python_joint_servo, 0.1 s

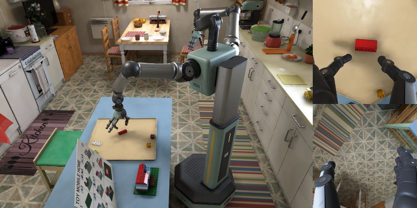R joints -29 138 29 95 -75 40 35, 528 -390 396, 0 0 -100, 0 100 0, 126, tips 0 -75 145, 23 74 147, 0 74 147, -23 74 147. L joints -28 113 -15 106 -41 7 -165, 375 563 82, 2 0 -100, -13 -99 0, 56, tips 0 37 145, 23 -102 129, 0 -36 147, -23 -103 129. Torso joints 786. Base. Camera -769 1164 1112, 64 -52 -56, -65 -76 -3
right.servo_j([-0.498, 2.410, 0.501, 1.658, -1.303, 0.696, 0.607])
right.gripper.move(0.126)
right.move_thumb(0.000, -0.075, 0.145)
right.move_index(0.023, 0.074, 0.147)
right.move_middle(0.000, 0.074, 0.147)
right.move_ring(-0.023, 0.074, 0.147)
left.servo_j([-0.488, 1.968, -0.259, 1.846, -0.719, 0.130, -2.878])
left.gripper.move(0.056)
left.move_thumb(0.000, 0.037, 0.145)
left.move_index(0.023, -0.102, 0.129)
left.move_middle(0.000, -0.036, 0.147)
left.move_ring(-0.023, -0.103, 0.129)
torso.move(0.786)
base.move(0.000, 0.000, 0.000)

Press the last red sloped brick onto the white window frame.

right.servo_j([-0.500, 2.412, 0.502, 1.656, -1.303, 0.697, 0.607])
left.servo_j([-0.535, 1.958, -0.227, 1.832, -0.709, 0.120, -2.880])
left.move_thumb(0.000, 0.038, 0.145)
